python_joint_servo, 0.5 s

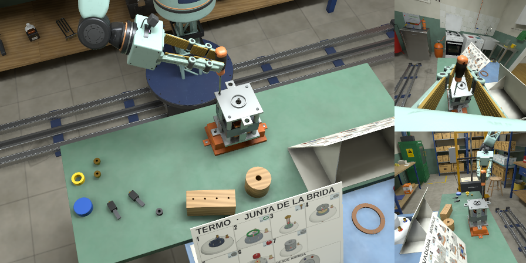R joints 33 44 107 65 78 26, 754 -112 360, 27 88 -38, 96 -27 5, 33. Torso joints 235. Base. Camera 1534 -377 1286, -52 14 -85, 30 95 -3
arm.servo_j([0.575, 0.770, 1.859, 1.140, 1.358, 0.449])
arm.gripper.move(0.033)
torso.move(0.235)
base.move(0.000, 0.000, 0.000)

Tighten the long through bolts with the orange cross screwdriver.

arm.servo_j([0.589, 0.722, 1.999, 1.300, 1.246, 0.394])
arm.gripper.move(0.001)
